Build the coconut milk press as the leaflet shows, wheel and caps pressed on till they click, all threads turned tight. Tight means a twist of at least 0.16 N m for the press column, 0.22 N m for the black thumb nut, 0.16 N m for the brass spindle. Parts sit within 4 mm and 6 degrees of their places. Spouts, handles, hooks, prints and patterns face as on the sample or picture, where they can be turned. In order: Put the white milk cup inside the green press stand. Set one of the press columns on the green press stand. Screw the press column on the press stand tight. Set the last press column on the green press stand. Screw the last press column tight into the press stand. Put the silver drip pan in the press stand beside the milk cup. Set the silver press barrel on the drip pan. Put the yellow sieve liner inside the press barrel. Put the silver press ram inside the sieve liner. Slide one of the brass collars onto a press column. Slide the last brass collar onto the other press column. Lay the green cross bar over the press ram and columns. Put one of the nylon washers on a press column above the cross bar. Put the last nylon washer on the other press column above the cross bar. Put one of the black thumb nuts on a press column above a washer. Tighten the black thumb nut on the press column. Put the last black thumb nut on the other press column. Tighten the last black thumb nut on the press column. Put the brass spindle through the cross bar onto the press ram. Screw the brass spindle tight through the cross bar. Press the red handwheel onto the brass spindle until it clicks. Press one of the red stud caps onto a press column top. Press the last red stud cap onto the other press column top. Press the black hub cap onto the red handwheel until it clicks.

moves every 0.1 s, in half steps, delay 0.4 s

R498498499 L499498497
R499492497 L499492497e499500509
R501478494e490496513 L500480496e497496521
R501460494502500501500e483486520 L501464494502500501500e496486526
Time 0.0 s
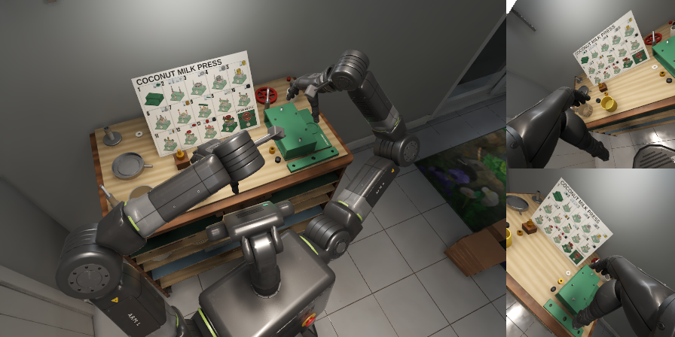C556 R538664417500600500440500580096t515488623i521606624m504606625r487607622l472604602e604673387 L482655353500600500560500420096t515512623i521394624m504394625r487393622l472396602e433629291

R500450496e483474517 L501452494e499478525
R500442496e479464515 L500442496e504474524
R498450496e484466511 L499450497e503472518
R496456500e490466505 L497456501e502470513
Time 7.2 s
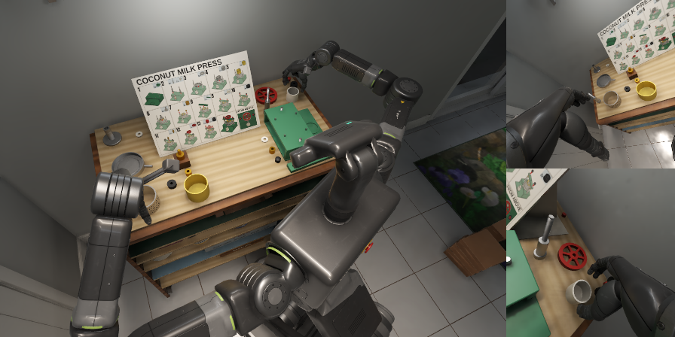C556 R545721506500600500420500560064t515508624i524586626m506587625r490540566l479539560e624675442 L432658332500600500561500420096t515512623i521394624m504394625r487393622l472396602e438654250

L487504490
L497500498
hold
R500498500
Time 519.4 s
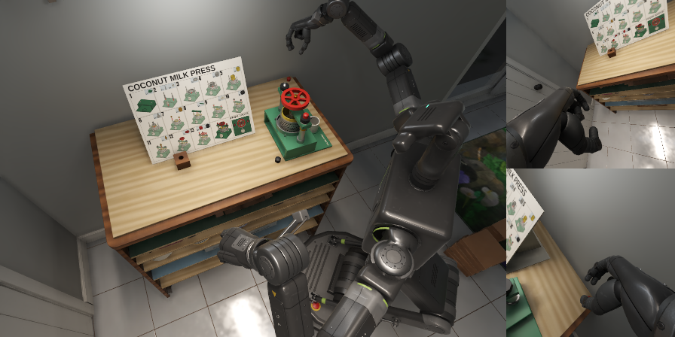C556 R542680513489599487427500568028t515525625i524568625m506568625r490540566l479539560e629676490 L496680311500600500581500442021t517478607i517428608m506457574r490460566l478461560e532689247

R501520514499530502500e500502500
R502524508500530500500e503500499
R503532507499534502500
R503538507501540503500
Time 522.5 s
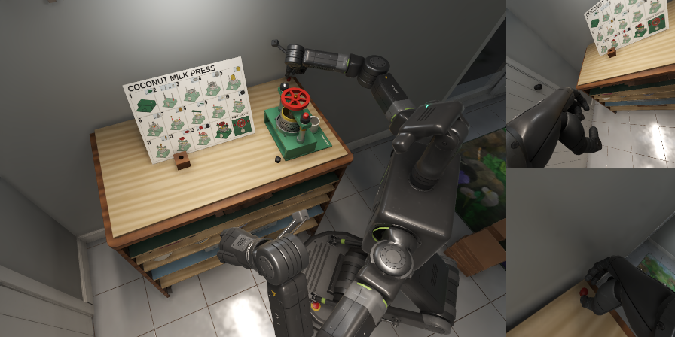C556 R543730537480597515560500580028t515525625i524568625m506568625r490540566l479539560e614688489 L495680311500600500581500442021t517478607i517428608m506457574r490460566l478461560e532689247

R503508499
R503504499
hold
hold
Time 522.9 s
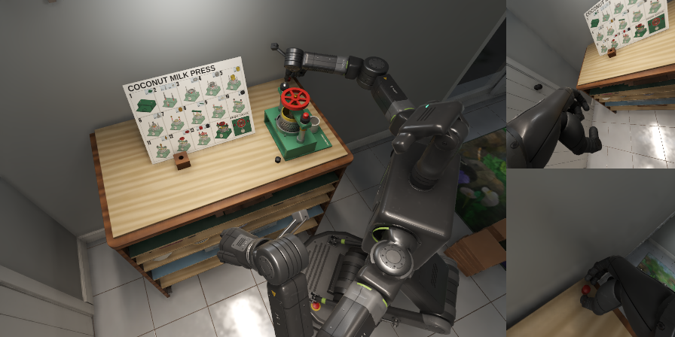C556 R543734536480597515560500580028t515525625i524568625m506568625r490540566l479539560e614690489 L495680311500600500581500442021t517478607i517428608m506457574r490460566l478461560e532689247

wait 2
R502498501t500507500i500495500m500495500
R501498503
Ri500494500
R501498498t500505500i500494500m500495500
Rt500505500i500495500m500495500
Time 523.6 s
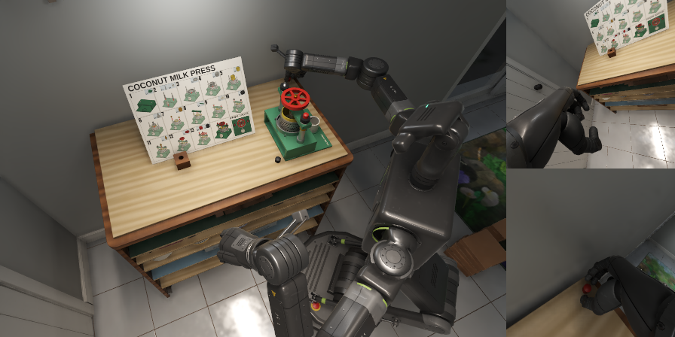C556 R543735536480597515560500580028t515525625i524568625m506568625r490540566l479539560e614690489 L495680311500600500581500442021t517478607i517428608m506457574r490460566l478461560e532689247

Rt500505500i500494500m500495500
Rt500502499i500498499m500499499
Rt500507498i499497499m500498499r500500499l500500499
Rt501513496i498495498m500495498r500500497l500500497
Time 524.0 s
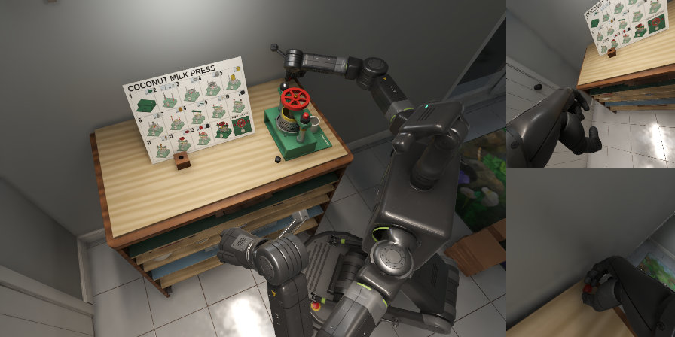C556 R543735537480597515560500580014t515533625i524561626m506562625r490540566l479539560e614691489 L495680311500600500581500442021t517478607i517428608m506457574r490460566l478461560e532689247

Rt501516494i498493497m499493497l501500497
Rt501515495r500500497
Ri499492497m499492497r500500497l501501497
R502496501
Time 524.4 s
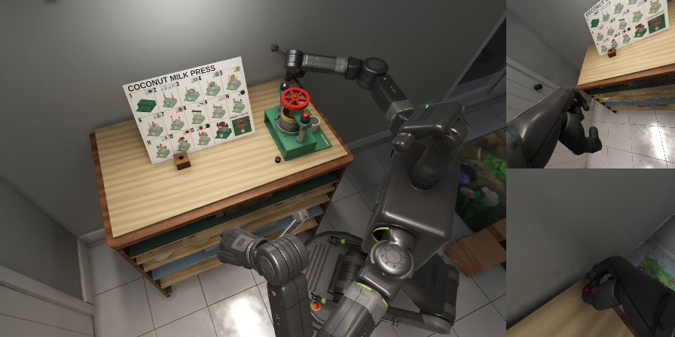C556 R543735537480597515560500580012t515533625i524559626m506561625r490540566l479539560e614691489 L495680311500600500581500442021t517478607i517428608m506457574r490460566l478461560e532689247

R502492501r500500497
R501484498r500500497l500500498
R500474496
R499464486m500492496r500501497l500500498
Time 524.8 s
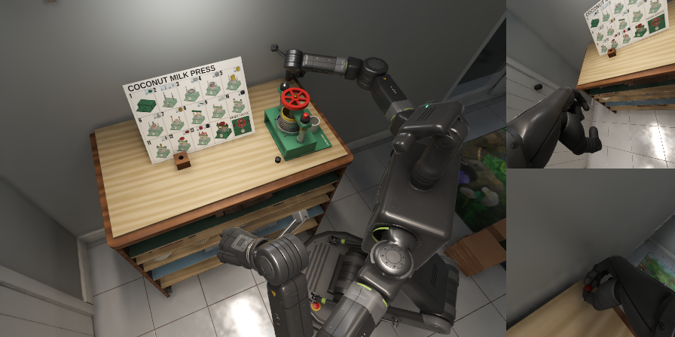C556 R543735537480597515560500580010t515535624i524559625m506560625r490540562l479540556e614690489 L495680311500600500581500442021t517478607i517428608m506457574r490460566l478461560e532689247

R496454472
R494442452500496500500
R491432434500492500500i499495499r500501499l500501499e505470499
R490428427499488502500
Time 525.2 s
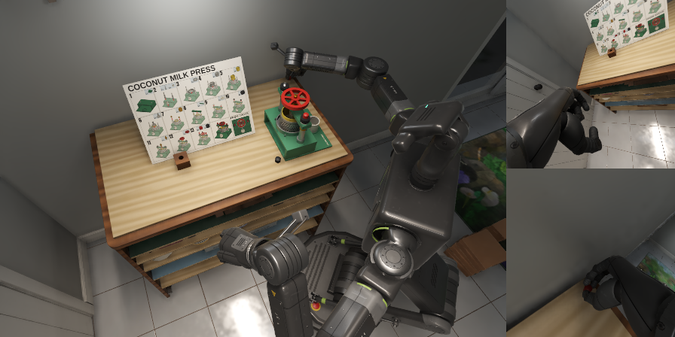C556 R543732536480597515560500580008t515536624i524557625m505561626r490540559l479540553e614689489 L495680311500600500581500442021t517478607i517428608m506457574r490460566l478461560e532689247

R488426423500486500500
R489428421500484500500r499501499l500501499e494462494
R487428420500484500500e493446491
R489428421498486499500e493434484
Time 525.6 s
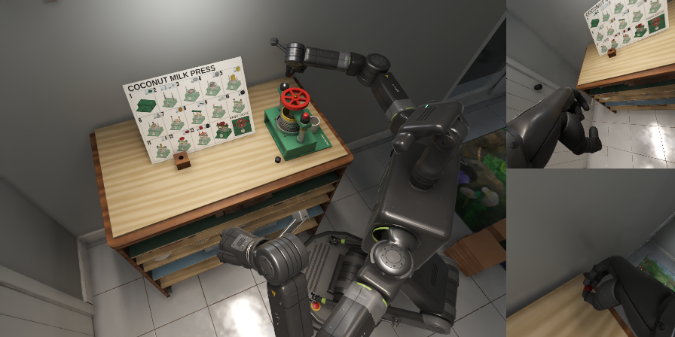C556 R540719525478597515557500582008t515535624i524557625m505560625r490541557l478541552e614683489 L495680311500600500581500442021t517478607i517428608m506457574r490460566l478461560e532689247

R487428420498486499500e491430480
R487426420500484500500e494422475
R488430423500484500500e491420469
R489428421500486500500e492418463
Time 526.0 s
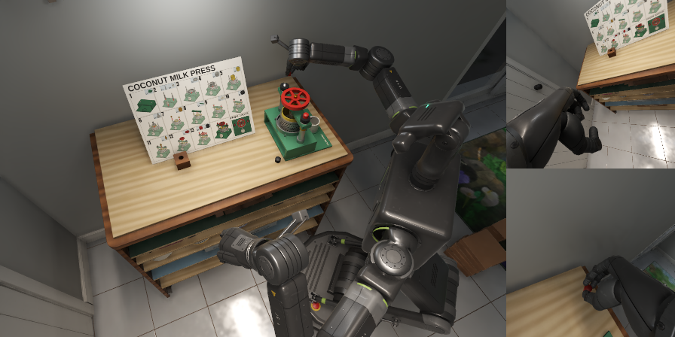C556 R538706510477596513548500588008t515535624i524557625m505560625r490542556l478542551e613676488 L495680311500600500581500442021t517478607i517428608m506457574r490460566l478461560e532689247

R489432421498486499500e493418456
R489440426497488501500e493424454
R491454434e493438456
R493478449500496500500e493456465
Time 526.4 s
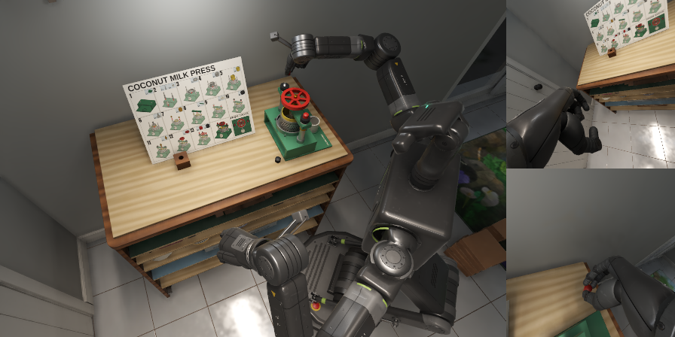C556 R534689491476597510537500593008t515535624i524557625m505560625r490542556l478542551e611656480 L495680311500600500581500442021t517478607i517428608m506457574r490460566l478461560e532689247

R495498466e496470476
R499514483e497486489
R501520494
R502514501
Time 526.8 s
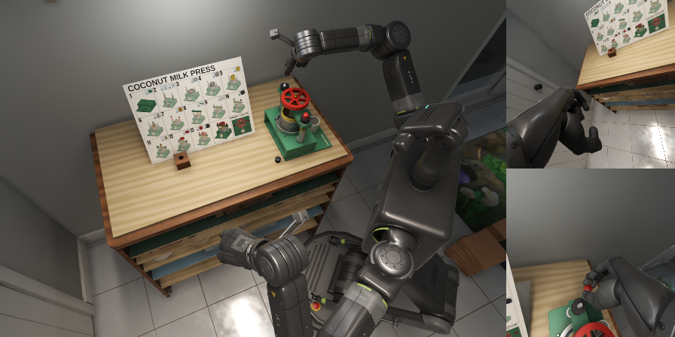C556 R532678477475597508531500595008t515535624i524557625m505560625r490542556l478542551e610644473 L495680311500600500581500442021t517478607i517428608m506457574r490460566l478461560e532689247

hold
hold
hold
hold
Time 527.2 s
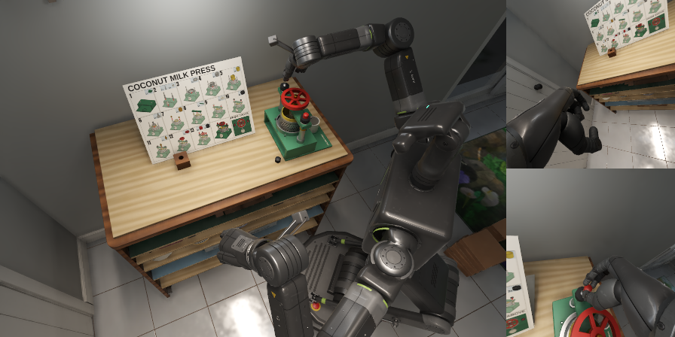C556 R531681471475597508530500596008t515535624i524557625m505560625r490542556l478542551e609641470 L495680311500600500581500442021t517478607i517428608m506457574r490460566l478461560e532689247

hold
R503500502
R504500505
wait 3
Rt500513496m500491496r500501500
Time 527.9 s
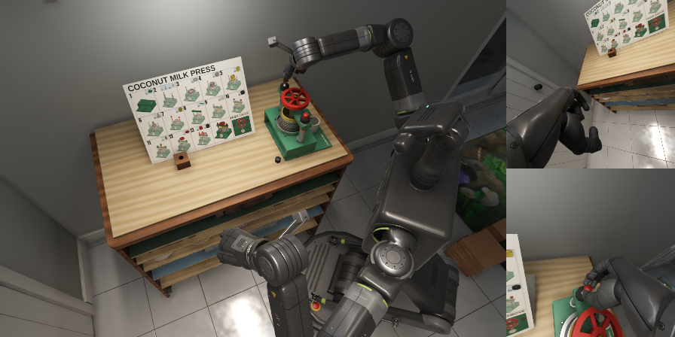C556 R531681472475597508529500596008t515535624i524557625m505560625r490542556l478542551e609641471 L495680311500600500581500442021t517478607i517428608m506457574r490460566l478461560e532689247

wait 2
R502500501501500505500
R503500499501500510500
R505500499505500515500
R505500499507500520500
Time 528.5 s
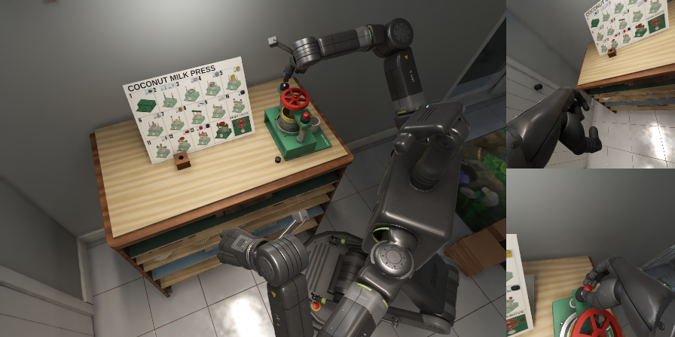C556 R531681472475597508530500596008t515535624i524557625m506560625r490543556l478542551e609641471 L495680311500600500581500442021t517478607i517428608m506457574r490460566l478461560e532689247

R504500500504500516500
R504498500503500511500
hold
hold
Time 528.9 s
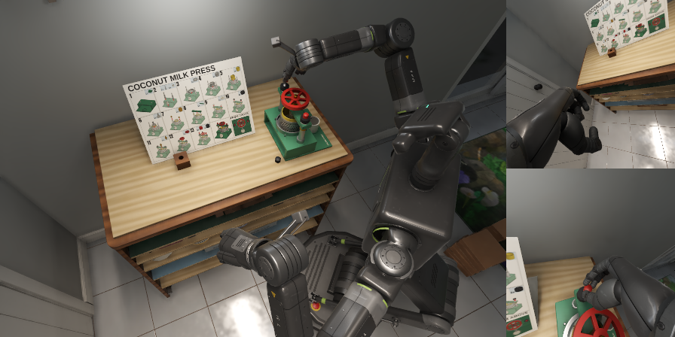C556 R530681472467594511529500596008t515535624i524557625m506560625r490543556l478542551e612642473 L495680311500600500581500442021t517478607i517428608m506457574r490460566l478461560e532689247

hold
R502500501
hold
hold
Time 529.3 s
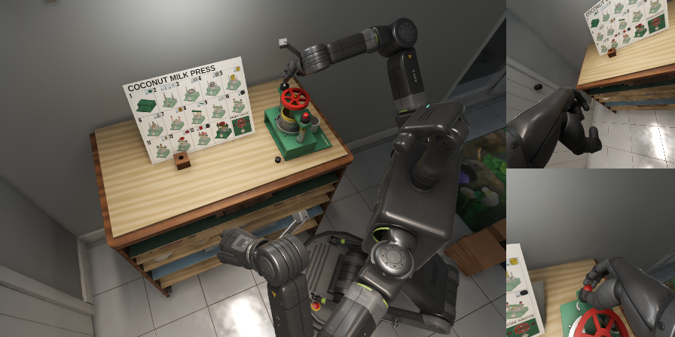C556 R530681472461591512529500596008t515535624i524557625m506560625r490543556l478542551e613643473 L495680311500600500581500442021t517478607i517428608m506457574r490460566l478461560e532689247

hold
R502504501
R502508501
R503512502
R503512502499500497500
R503510502
R502510501500500500500
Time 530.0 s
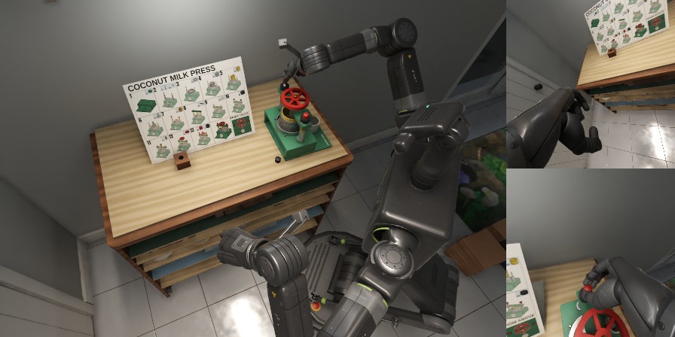C556 R530682472461591512529500596008t515535624i524557625m506560625r490543556l478542551e613643473 L495680311500600500581500442021t517478607i517428608m506457574r490460566l478461560e532689247

R502510501
R502508501
hold
Rt499513496
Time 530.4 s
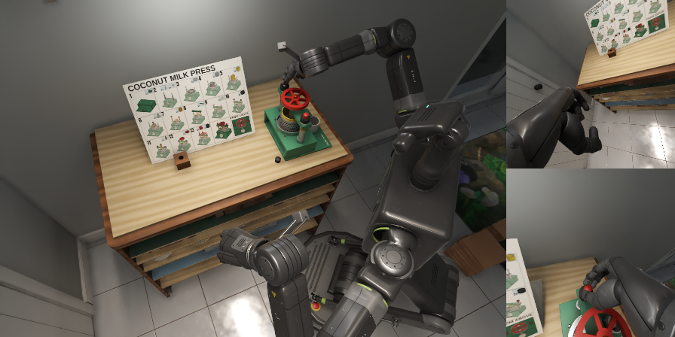C556 R531684472462592512529500596008t515535624i524557625m506560625r490543556l478542551e613644474 L495680311500600500581500442021t517478607i517428608m506457574r490460566l478461560e532689247

hold
hold
hold
R503502502t500507498i499498499m500495498
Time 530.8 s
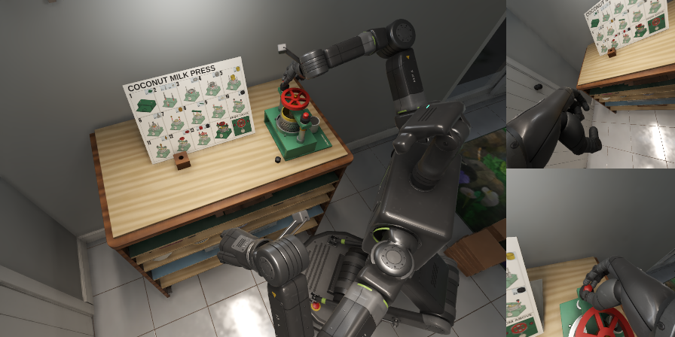C556 R530685472461591512529500596008t515535624i524557625m506560625r490543556l478542551e613644474 L496680311500600500581500442021t517478607i517428608m506457574r490460566l478461560e532689247

Rt501500500i500501500m500499500
Rt500499500m500501500
R502502501t500499500i500502500m500502500
Rt500498500i500503500m500503500
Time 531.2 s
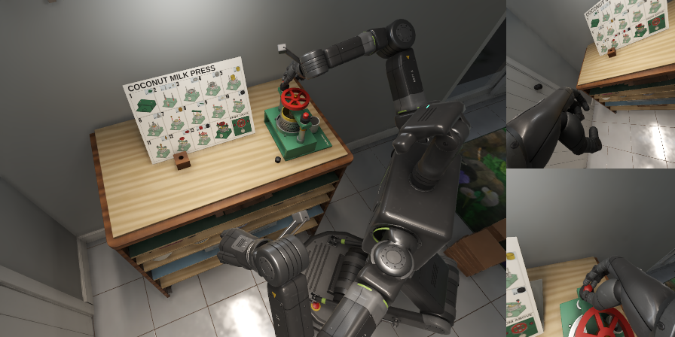C556 R530685472461591512529500596008t515535624i524557625m506560625r490543556l478542551e613644474 L495680311500600500581500442021t517478607i517428608m506457574r490460566l478461560e532689247

R502500501t500498500i500504500m500503500
R503496502499500497500t500494500i500509501m500506500r500499502l501498502
R502490504498500496500t500495500i500509501m500504500r500498506l500499503e498490492
R501486503498500492500i500505500m501501500r500499505l501498506
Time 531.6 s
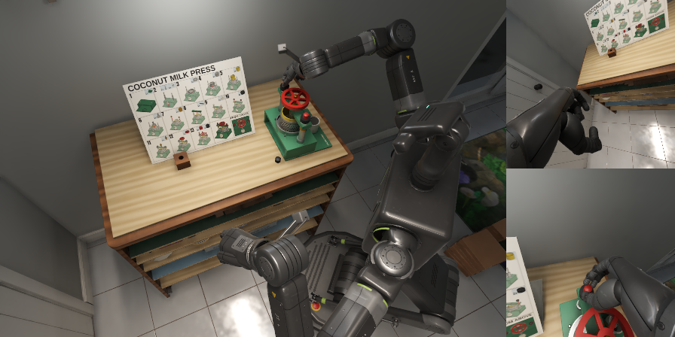C556 R531685472461591512529500596012t515533625i524558625m506562625r490543556l478542551e613644474 L495680311500600500581500442021t517478607i517428608m506457574r490460566l478461560e532689247

R500490500496500488500t500499500i500500499r500499503l500500504
R500494500495500485500i500498500r500500502l500500502
R499494502497500486500r500500502l500500502
R500494504497500486500r500501503
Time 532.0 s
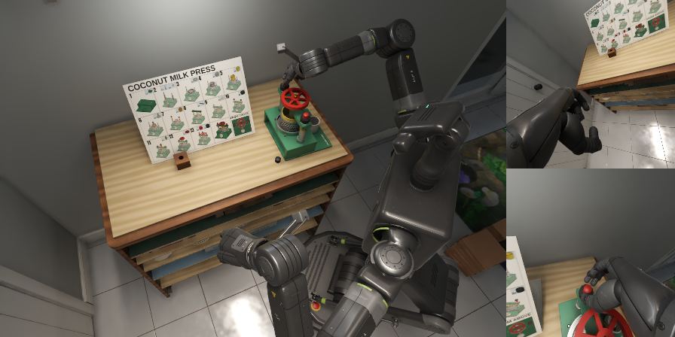C556 R531685472463592511529500596023t515528625i524566626m506567625r490542558l478541553e613643474 L495680311500600500581500442021t517478607i517428608m506457574r490460566l478461560e532689247

R501496503496500488500r500500502
R501496503496500488500r500500502l501500501
R501496503496500488500
R501496503496500488500r500499501e488490486
